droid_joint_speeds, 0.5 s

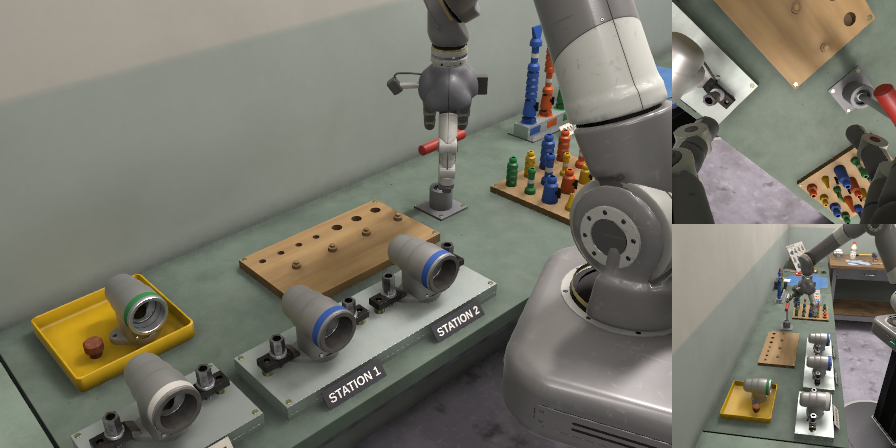R joints 24 24 -27 108 -3 60 -4, 411 -372 1010, 0 -1 -100, 35 -94 1, 140, tips 0 -84 176, 30 125 157, 0 80 178, -30 124 157. Torso joints 777. Camera 28 748 1567, 42 -76 -50, -89 -46 -5

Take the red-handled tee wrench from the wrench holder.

[0.16, 0.53, -0.18, -0.79, 0.15, 0.50, 0.63, 0.08, 0.000, 0.000, 0.000, 0.000, 0.000, 0.000, 0.000, 0.000, 0.000, 0.000, 0.000, 0.000, 0.000]
